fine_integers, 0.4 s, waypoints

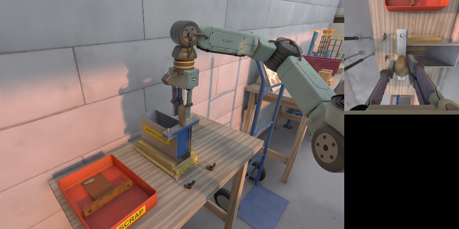R 654 96 237, 0 0 -100, 100 0 0, 30. Base. Camera 252 545 527, 64 -63 -45, -70 -71 0
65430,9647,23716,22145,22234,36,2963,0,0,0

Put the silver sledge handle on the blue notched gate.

65497,9665,23564,22142,22230,-2,4383,-1,-21,-1
